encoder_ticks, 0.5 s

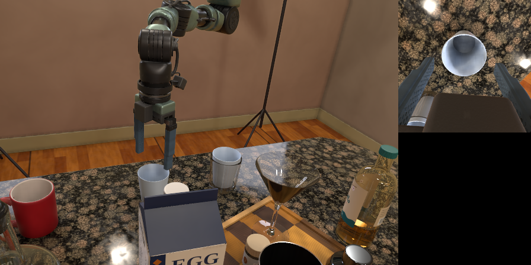R joints -6 96 -101 39 -78 88 -137, 591 246 1049, 0 0 -100, 2 -100 0, 80. Torso joints 648. Camera 1012 699 1441, -70 -55 -47, -65 75 9
1984,3144,901,2495,1164,3051,490,80,648

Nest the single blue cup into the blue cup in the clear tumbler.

1980,3120,894,2491,1155,3027,490,80,648
